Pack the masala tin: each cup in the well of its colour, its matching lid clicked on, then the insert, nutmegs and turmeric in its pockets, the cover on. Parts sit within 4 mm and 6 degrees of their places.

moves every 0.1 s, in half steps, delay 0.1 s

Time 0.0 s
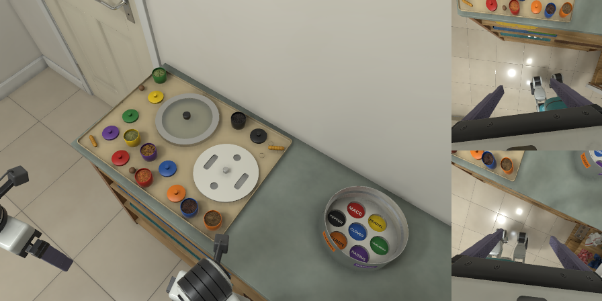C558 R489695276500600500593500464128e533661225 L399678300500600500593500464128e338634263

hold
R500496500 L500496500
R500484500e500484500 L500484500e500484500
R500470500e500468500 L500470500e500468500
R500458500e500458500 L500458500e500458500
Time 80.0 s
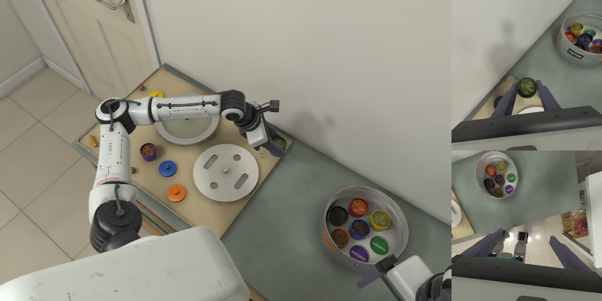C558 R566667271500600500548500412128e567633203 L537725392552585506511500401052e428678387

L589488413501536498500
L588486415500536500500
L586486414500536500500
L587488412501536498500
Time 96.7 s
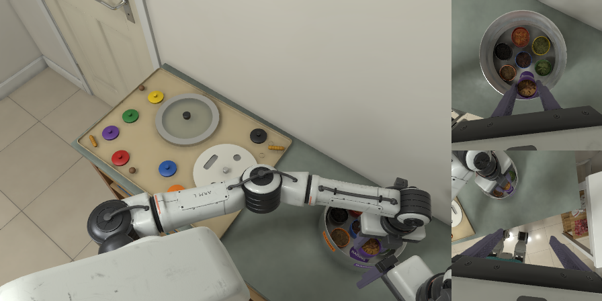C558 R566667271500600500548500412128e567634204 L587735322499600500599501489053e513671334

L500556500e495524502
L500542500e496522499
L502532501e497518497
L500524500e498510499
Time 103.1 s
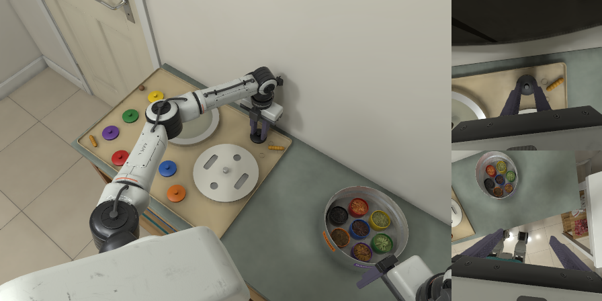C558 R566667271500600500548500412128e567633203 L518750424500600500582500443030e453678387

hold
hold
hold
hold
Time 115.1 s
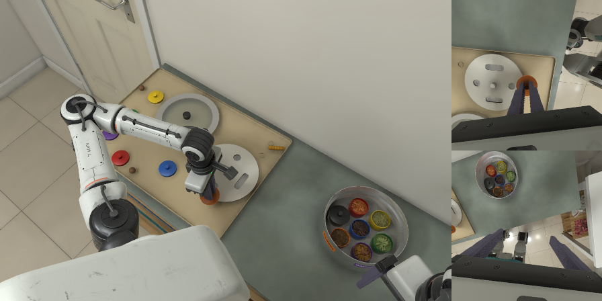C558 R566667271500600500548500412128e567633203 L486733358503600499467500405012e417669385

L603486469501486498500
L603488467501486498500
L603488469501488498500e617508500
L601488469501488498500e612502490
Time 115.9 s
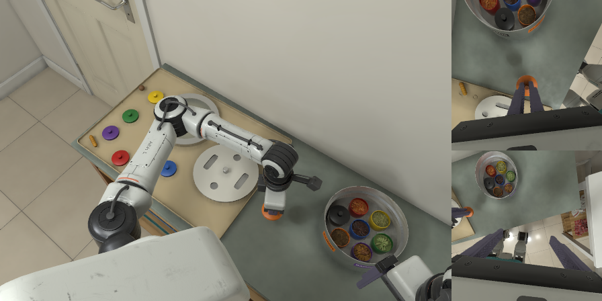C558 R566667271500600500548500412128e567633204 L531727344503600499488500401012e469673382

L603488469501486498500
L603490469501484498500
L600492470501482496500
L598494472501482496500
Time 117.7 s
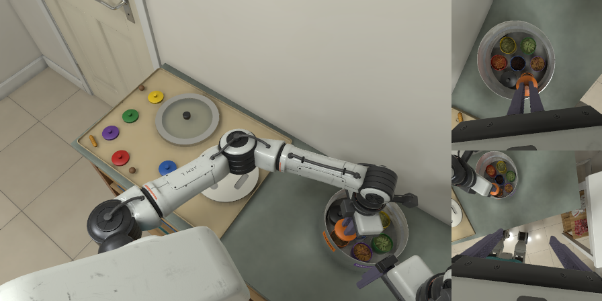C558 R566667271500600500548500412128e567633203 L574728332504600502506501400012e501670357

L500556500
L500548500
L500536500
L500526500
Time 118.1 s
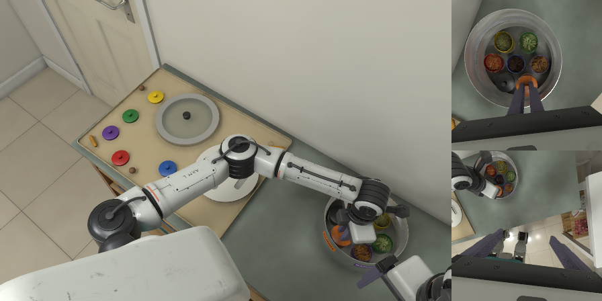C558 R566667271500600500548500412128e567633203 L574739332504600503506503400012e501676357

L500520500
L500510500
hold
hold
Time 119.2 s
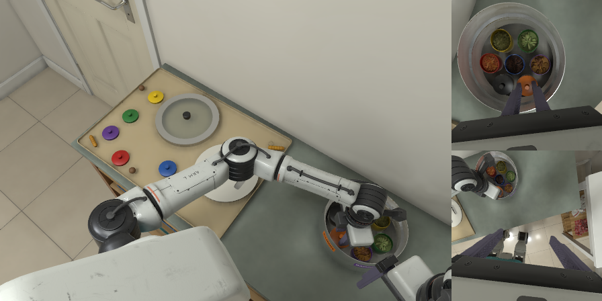C558 R566667271500600500548500412128e567633203 L574741332504600503506503400030e501677357

hold
hold
L500478500
L497454501
L487430506
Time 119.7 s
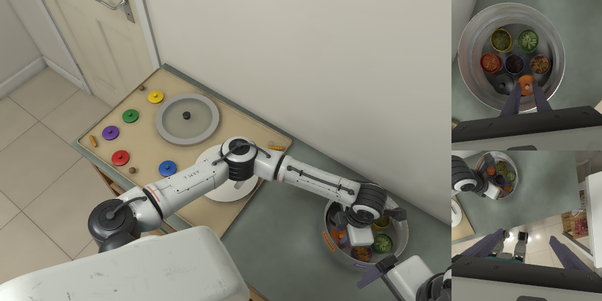C558 R566667271500600500548500412128e567633203 L573736332504600503506503400030e501675357

L472424513500496500500e482460527
L444446526500484500500
L417478540500474500500
L405502546498472499500
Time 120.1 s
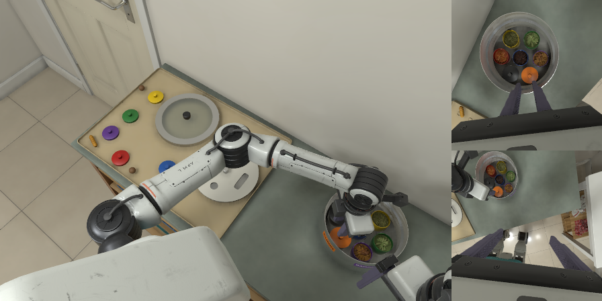C558 R566667270500600500548500412128e567633203 L562725337505600504517503402030e493670367

L403512545498474499500
L403518545498474499500
L403518545500474500500
L401518545500474500500e405508544
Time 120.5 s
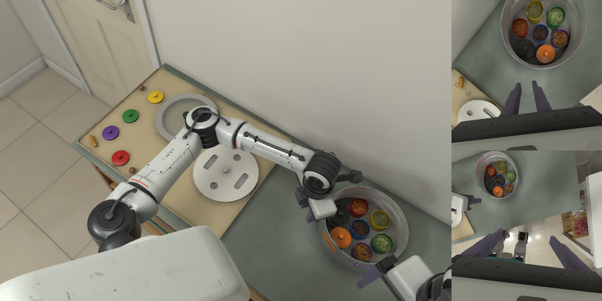C558 R566667271500600500548500412128e567633203 L540728347506600505536502407030e473674381

L401518545499474502500e398504540
L401520545497474501500e395500532
L403520545500474500500
L403516545500474500500
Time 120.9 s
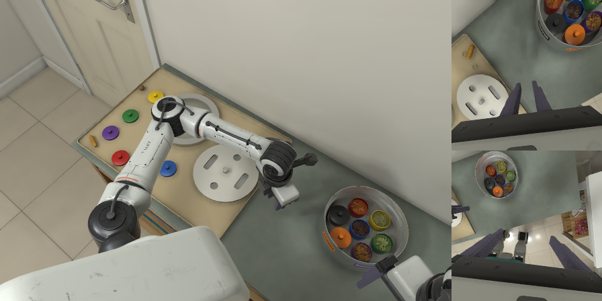C558 R566667271500600500548500412128e567634204 L521731355506600505552502414030e449674388

L403516545500474500500
L403518545500474500500
L403518545500474500500
L403516545500474500500
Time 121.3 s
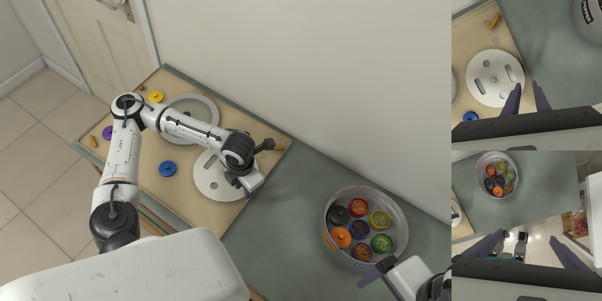C558 R566667271500600500548500412128e567634204 L500735365506600507568501426030e422672387

L403516545500474500500
L403516545500474500500
L403516545500474500500
L403516545502476501500
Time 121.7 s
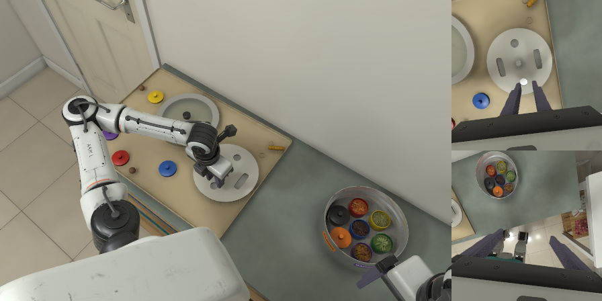C558 R566667271500600500548500412128e567634204 L478738375506600508581500441030e397665376

L403516545502474501500
L403516544501474498500
L406516542501476498500e436474430
L418512538502478501500e454486445
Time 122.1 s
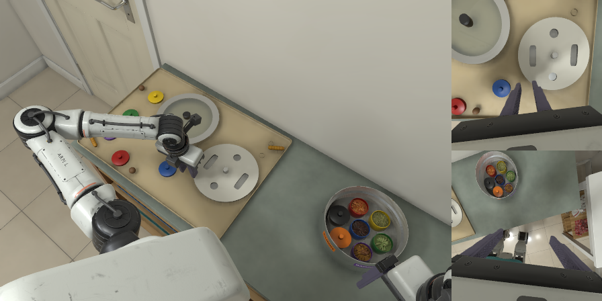C558 R566667271500600500548500412128e567633204 L457742384505599510591500458030e380658360

L433510533502482501500
L453508523502488501500
L469506514502492501500
L485502507
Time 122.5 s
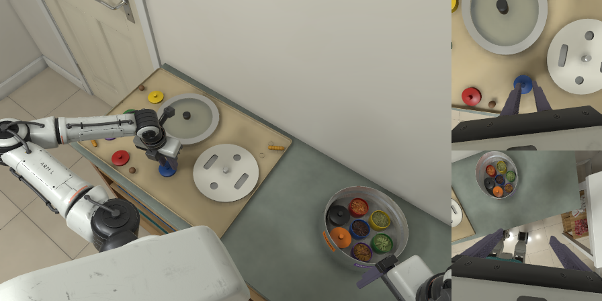C558 R566667271500600500548500412128e567633203 L444744390504599511595500469030e375655353

L495500502
hold
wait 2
L500502500
L500508500
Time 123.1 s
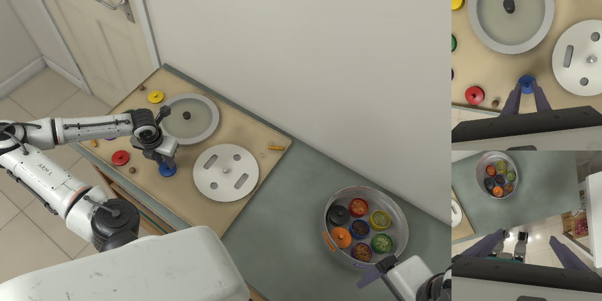C558 R566667271500600500548500412128e567633203 L442744391504599512595500470030e375655353

L500510500
L501510503
L500512500
L500512500
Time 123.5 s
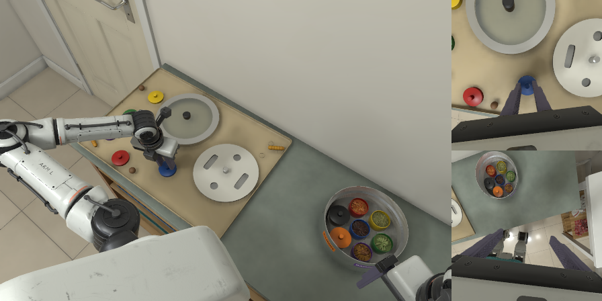C558 R566667271500600500548500412128e567633203 L442747391504599512595500470030e375655354

L500512500498500499500
L500510500
L500506500
hold
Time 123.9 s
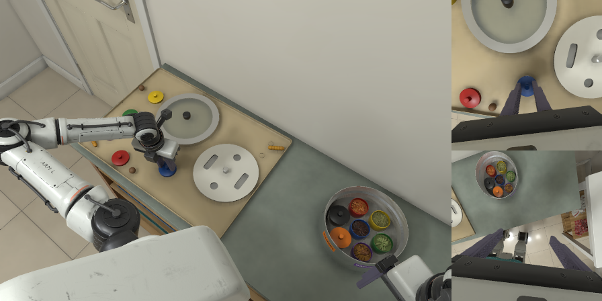C558 R566667271500600500548500412128e567633203 L442749391504599511595500470030e376655354

hold
L500500500500500500470
hold
hold
hold
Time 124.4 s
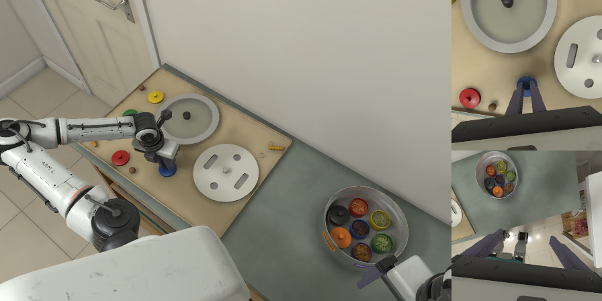C558 R566667271500600500548500412128e567633203 L442749391504599511595500470012e376655354

hold
hold
L513486494
L532470488
L559464479500506500500
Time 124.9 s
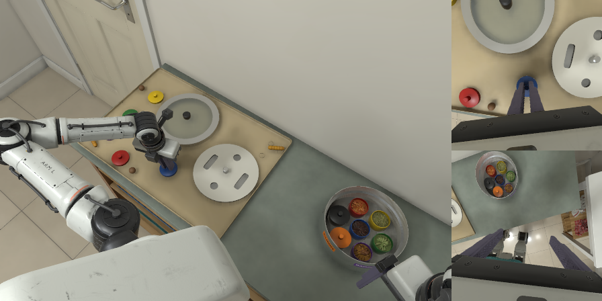C558 R566667271500600500548500412128e567633203 L446746390504599511595500470012e377656356

L581468470500512500500
L595472466500520500500e553532564
L600476464500528500500
L603478463500528500500
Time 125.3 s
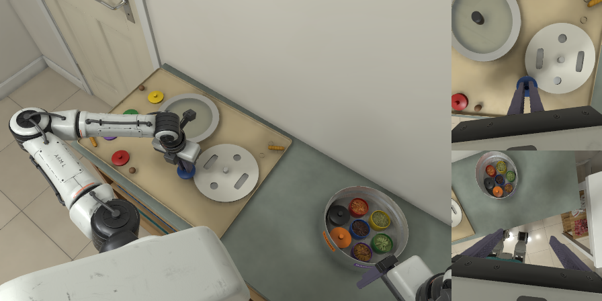C558 R566667271500600500548500412128e567633203 L465739383505599511590500456012e388661369

L602480460500526500500
L603480463500524500500
L603482463501522498500
L603482463499522497500
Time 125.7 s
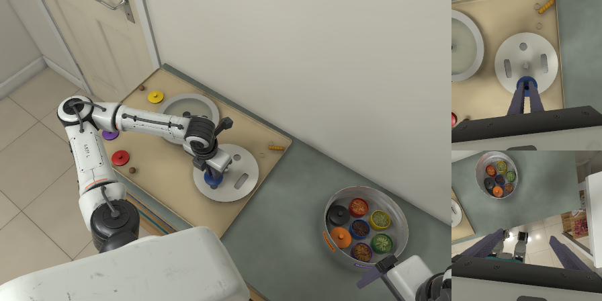C558 R566667271500600500548500412128e567633204 L491734374507599510579500439012e410669383

L603482463498522499500
L604484461500522500500e617518523
L604484461501522498500e615508512
L603482463501522498500
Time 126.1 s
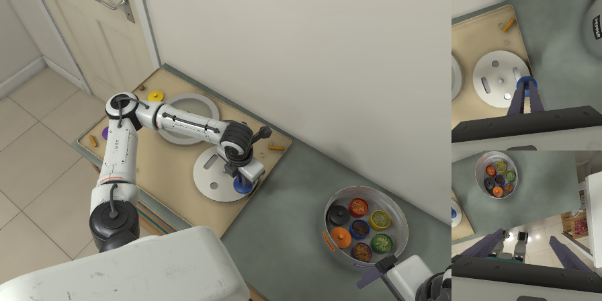C558 R566667271500600500548500412128e567633203 L514730366508599508568500426012e436673388

L601482462501522498500
L603482463501522498500
L603482463501522498500
L604484461501522498500
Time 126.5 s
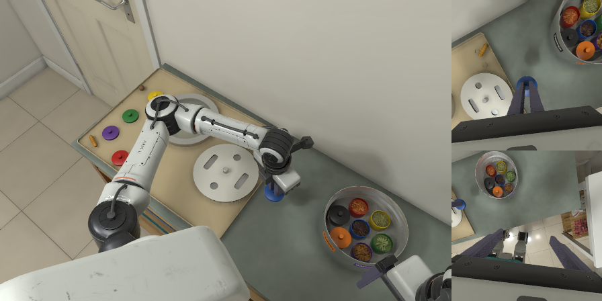C558 R566667271500600500548500412128e567633203 L536727358509599506554500416012e461674385

L601484462501522498500
L601482462501522498500e590486458
L603482463499522497500e588480451
L603484463499524497500
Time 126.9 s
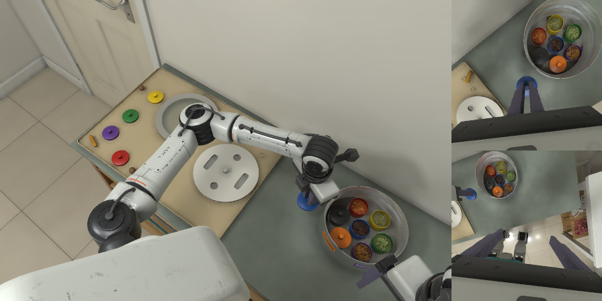C558 R566667271500600500548500412128e567633204 L556723350510599504541500409012e482671376

L603488463501528498500
L603492463501530496500
L598496463501528496500
L586504469501518496500
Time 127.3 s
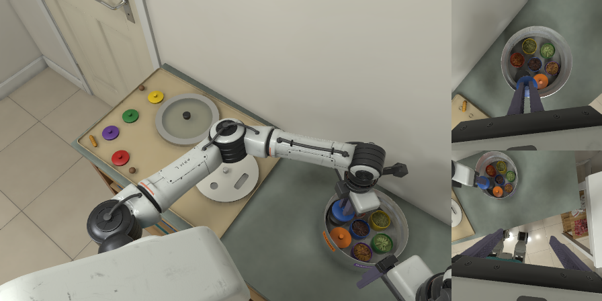C558 R566667271500600500548500412128e567633204 L581722341510599502519500402012e500668359

L572510477
L547516487
L525518496501500498500
L510514502
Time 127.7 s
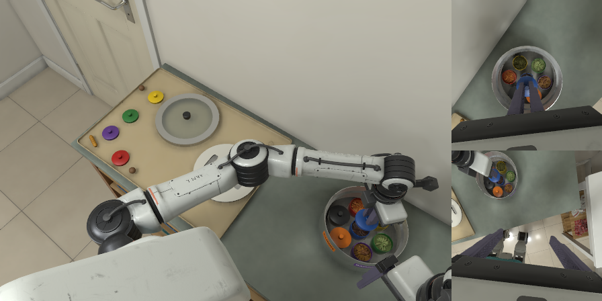C558 R566667271500600500548500412128e567633204 L589724338511599502518500402012e508667347

hold
hold
hold
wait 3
L500518500501500498500
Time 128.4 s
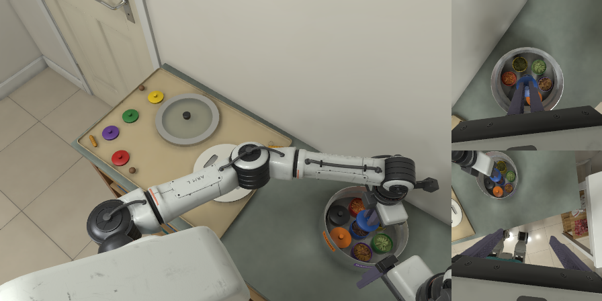C558 R566667271500600500548500412128e567633203 L590725338511599502518500402012e508667347

L500538500503500497500
L499554502
L501556503
L500548500
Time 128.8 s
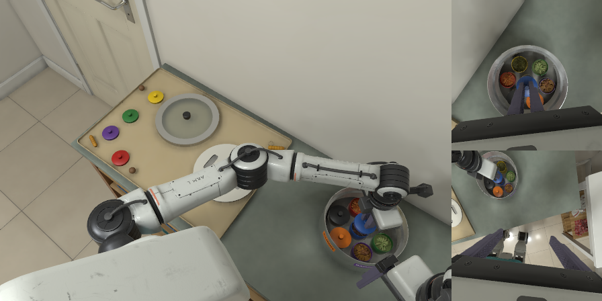C558 R566667271500600500548500412128e567633203 L589734339513599504518501402012e507673348

L501534498e500510500
L500524500
L500518500
L500512500
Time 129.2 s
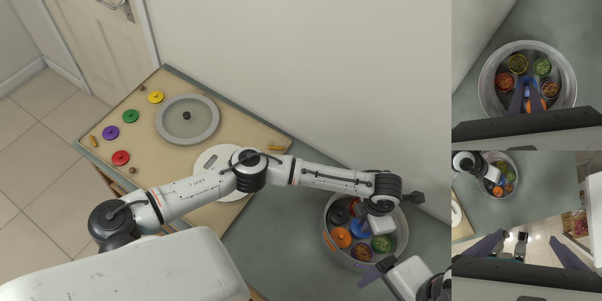C558 R566667270500600500548500412128e567633204 L590741339513599503518501402012e507675348

hold
hold
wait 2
L500504500
L500500500502500501518
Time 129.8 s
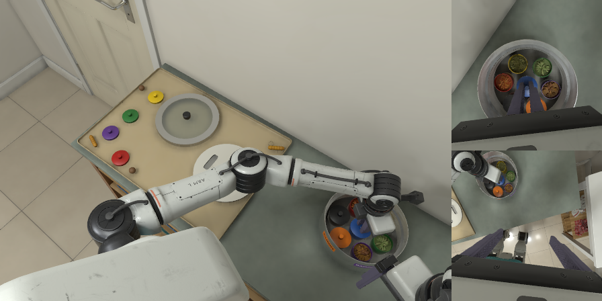C558 R566667271500600500548500412128e567633203 L590741339513599503518501402012e507675348

hold
hold
hold
hold
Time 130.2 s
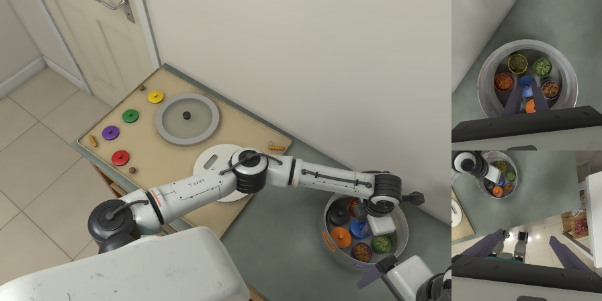C558 R566667271500600500548500412128e567633204 L590741339513599504518502402030e507675348

hold
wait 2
L497478503
L488456504
L464442512
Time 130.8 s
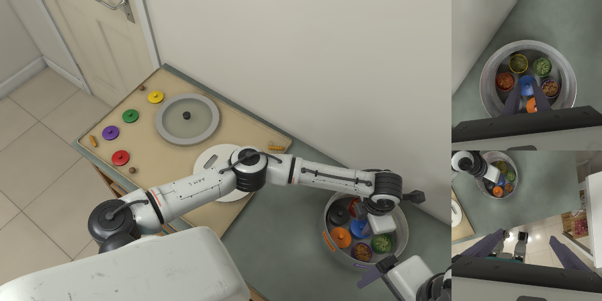C558 R566667271500600500548500412128e567633204 L587735339513599504518502402030e506673350

L439442521500498500500
L423456530500486500500
L412474532498472499500e434496576
L405488534498468499500e427498573
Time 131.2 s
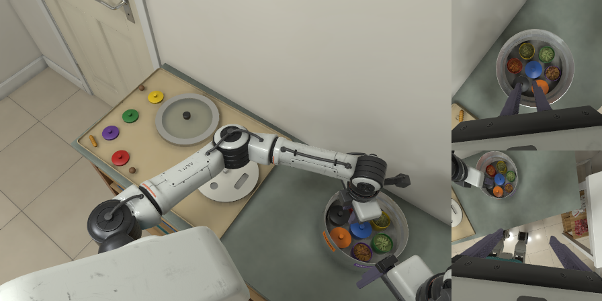C558 R566667271500600500548500412128e567633203 L570726345514599506531501405030e494671366

L398496535500468500500
L395504536500468500500
L395508536500470500500
L395510536500472500500
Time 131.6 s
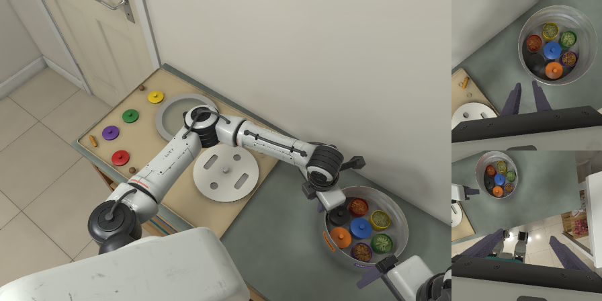C558 R566667271500600500548500412128e567634204 L550726352514599509550501413030e475673380

L395512536499474502500
L395514536499474502500
L395514536499474502500
L395514536500474500500
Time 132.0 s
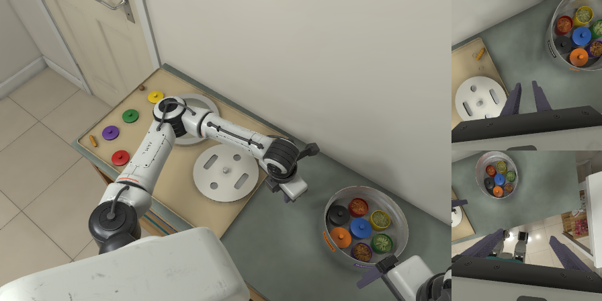C558 R566667271500600500548500412128e567634204 L525729361513598512567501426030e454674387

L395514536500474500500e389490513
L395512536500474500500
L395514536500474500500
L397514537499474502500
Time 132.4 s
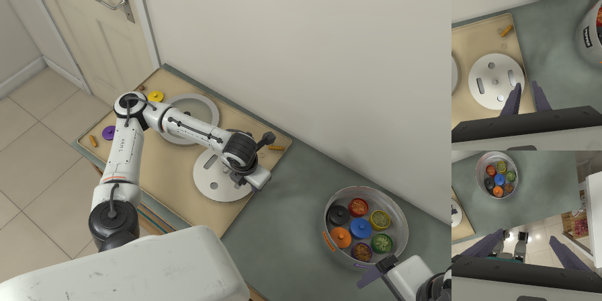C558 R566667271500600500548500412128e567633203 L504732367512598515579500439030e428672388

L398512535501474503500
L396512535502474501500
L395512536500474500500
L395512536500474500500e388470440
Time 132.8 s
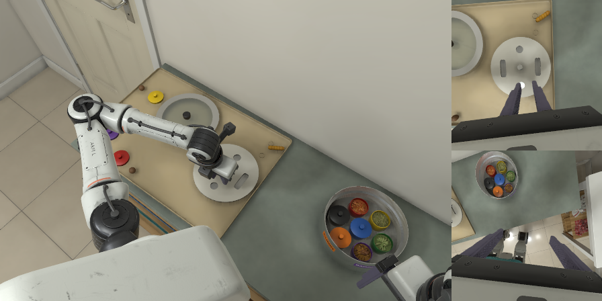C558 R566667271500600500548500412128e567633203 L479735376508598518591500458030e402666379

L398512535502474501500
L398510535502476501500
L396510535502476501500
L396512535502474501500
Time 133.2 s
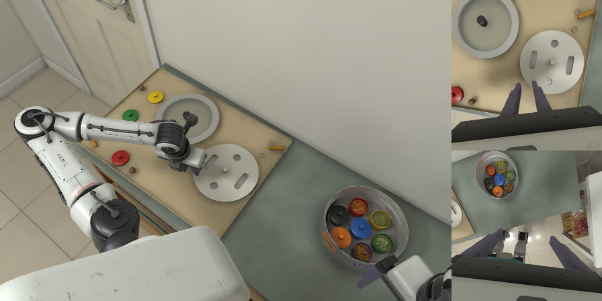C558 R566667271500600500548500412128e567633203 L459737383505598520596500474030e381659362

L396512535502474501500e440478414
L396512535502474501500e448484415
L397510537502474501500e462484424
L395510536502474501500e470486430
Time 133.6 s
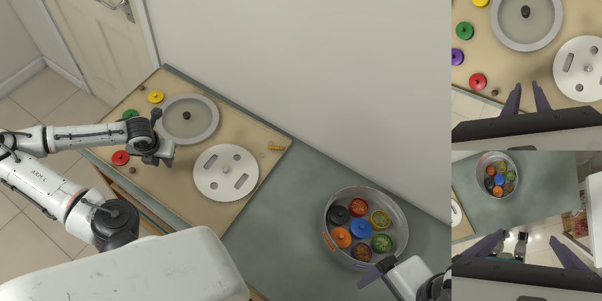C558 R566667271500600500548500412128e567633203 L436739390501598522600500493030e370654343

L396512535502474501500e475492435
L399512533502476501500
L400510534502476501500
L413508530502478501500
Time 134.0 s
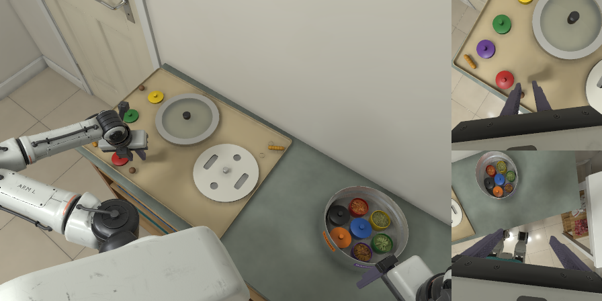C558 R566667271500600500548500412128e567633203 L413742397498597523599500512030e366652331

L428508523502482501500
L449506518502488501500
L466504511501492503500
L483500505
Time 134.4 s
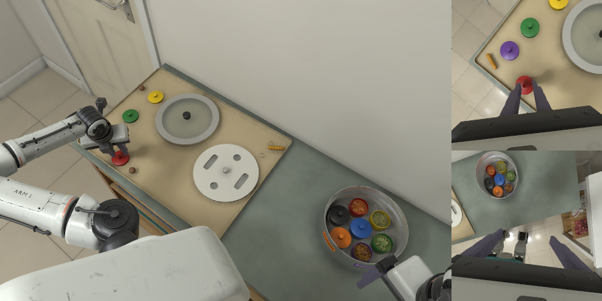C558 R566667271500600500548500412128e567633203 L401743401495597523597500523030e365652327

L495500502500498500500
hold
hold
hold
L500502500
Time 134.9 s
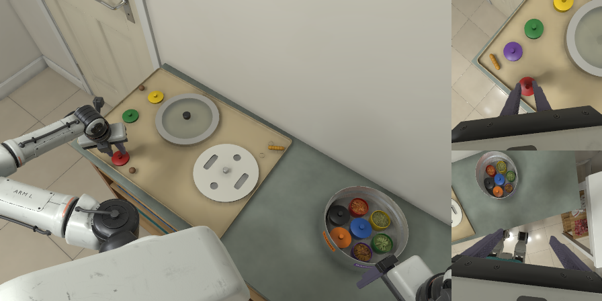C558 R566667271500600500548500412128e567633203 L400743402495597523597500523030e365652327

L502506501
L501510503e499510504
L501512503
L500512500
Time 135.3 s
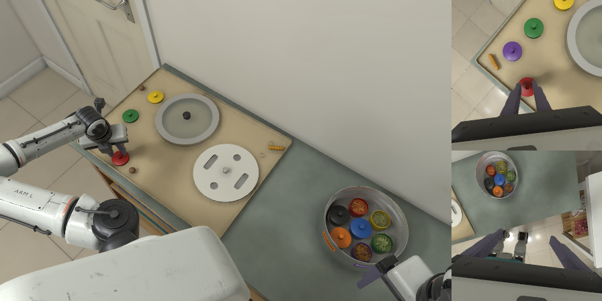C558 R566667271500600500548500412128e567633203 L400745402495597523597500523030e365654328

L500510500
L500510500
L500512500
L500510500
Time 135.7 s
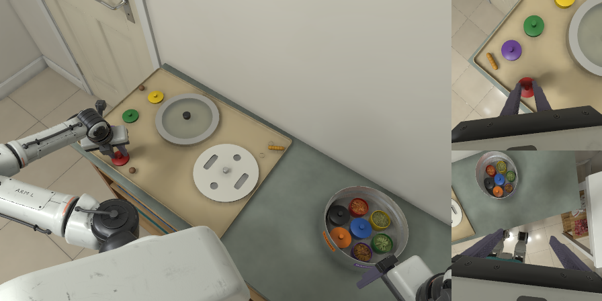C558 R566667271500600500548500412128e567633203 L400748402495597523597500523030e365654329

L500506500
hold
hold
L500500500500500500470
hold
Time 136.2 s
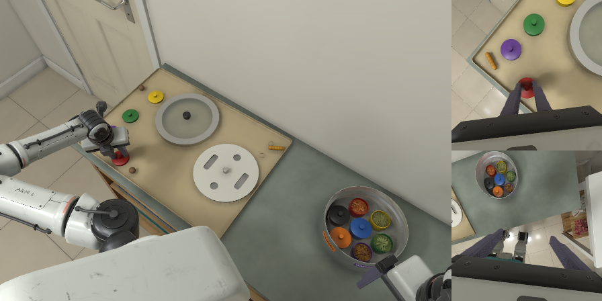C558 R566667271500600500548500412128e567633203 L400749402495597523597500523029e365654329

hold
hold
hold
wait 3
L507480498
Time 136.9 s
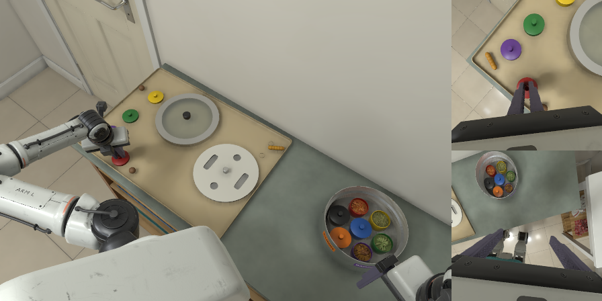C558 R566667271500600500548500412128e567633203 L400749402495597523597500523012e365654329

L519460494
L545452489
L570454483500504500500e507494517
L584464479500518500500e509500527
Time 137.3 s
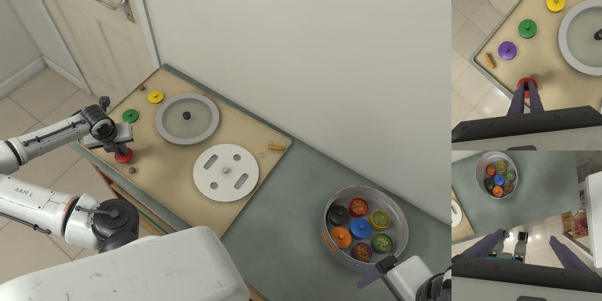C558 R566667271500600500548500412128e567633203 L412738399495597523598500520012e366652330

L589474479500530500500e510500531
L597480478500536500500e514502543
L604484476500536500500e518508556
L605486474498532499500e527512567
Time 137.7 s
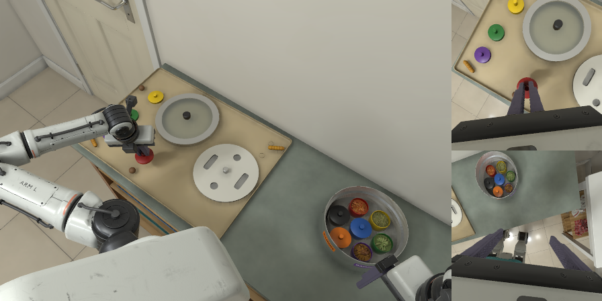C558 R566667271500600500548500412128e567633203 L431734395500597524600501497012e369652340

L605490474499528497500e535514572
L607492475499528497500e545520580
L607492475500528500500
L605492474500526500500
